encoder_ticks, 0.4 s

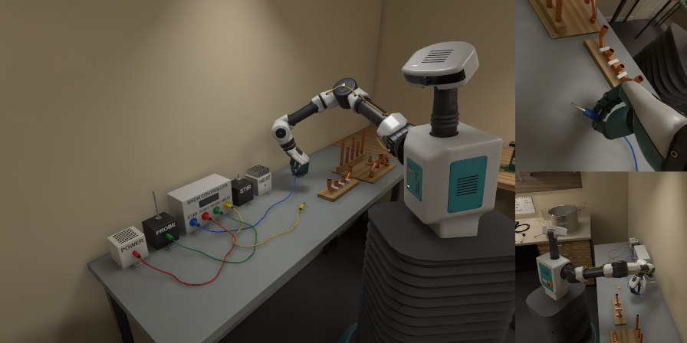R joints -25 119 83 -58 87 12, 360 -488 76, 15 -15 -98, -94 28 -19, 7, tips 15 34 125, 24 58 126, 6 54 125, -10 41 57, -21 40 52. Torso joints 227. Base. Camera 580 800 661, -3 -92 -40, -100 5 -4
1759,3399,2993,1385,3032,2186,7,15,34,125,24,58,126,6,54,125,-10,41,57,-21,40,52,227,0,0,2048

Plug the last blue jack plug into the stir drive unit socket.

1815,3462,3175,1194,2991,2135,0,16,51,119,22,50,123,6,47,122,-10,43,56,-21,42,51,227,0,0,2048
